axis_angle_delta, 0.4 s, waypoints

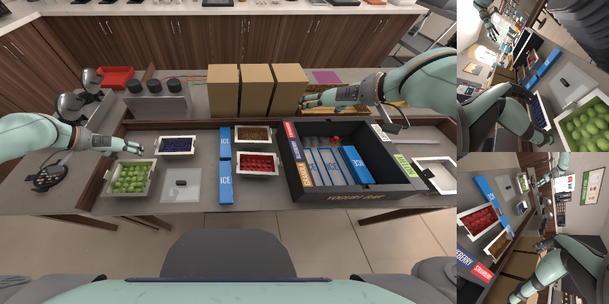R 471 -259 314, 56 -12 -82, 21 98 0, 81, tips 13 -10 103, 18 89 104, 3 90 105. L 393 331 186, 22 5 -97, -25 97 0, 66, tips 13 0 104, 20 -78 105, 5 -79 106. Base. Head 0 50. Camera 121 3 607, 56 0 -83, 0 -100 0

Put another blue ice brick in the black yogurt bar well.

right position: 0.0 -0.1 0.0; rotation: -0.70 -0.69 0.18 0.2; thumb: 0.0 0.0 0.0; index: 0.0 0.0 0.0; middle: 0.0 0.0 0.0
left position: 0.0 -0.1 0.0; rotation: 0.99 -0.10 -0.04 0.1; gripper: 6.6; thumb: 0.0 0.0 0.0; middle: 0.0 0.0 0.0
base: -0.5 5.4 0.9
head: -0.1 -0.1
